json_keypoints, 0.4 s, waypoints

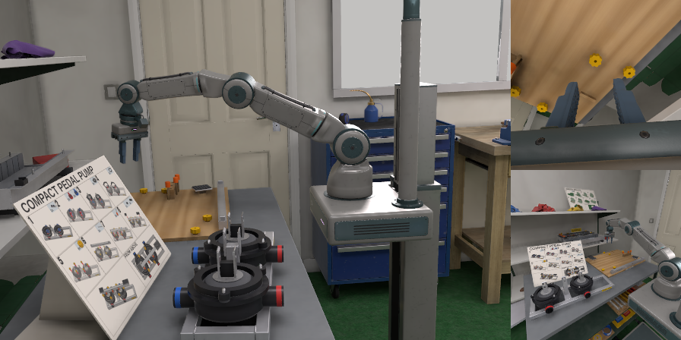R 770 -133 1061, 14 -13 -98, 74 67 2, 38. Base. Camera 434 1627 1399, -5 -97 -22, -100 6 -4
{"arm": {"points": [754.0, -118.4, 1179.0, 748.8, -152.9, 1060.6, 792.1, -113.8, 1061.6]}, "base": [0.0, 0.0, 0.000]}

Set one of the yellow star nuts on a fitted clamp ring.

{"arm": {"points": [779.0, -149.9, 1047.3, 778.5, -188.4, 929.9, 818.3, -145.7, 930.3]}}
